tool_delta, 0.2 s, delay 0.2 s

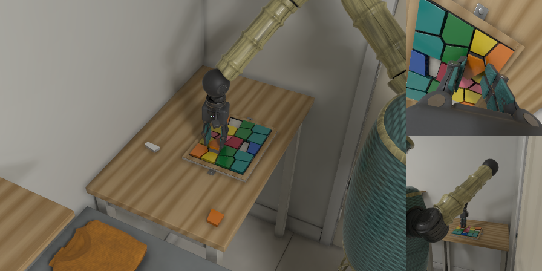R 33 1119 1255, 0 100 0, -95 0 30, 41. Base. Camera 1173, 0 66 75, 100 1 0

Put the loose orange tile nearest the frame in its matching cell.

R500500505500500501499 B500500500
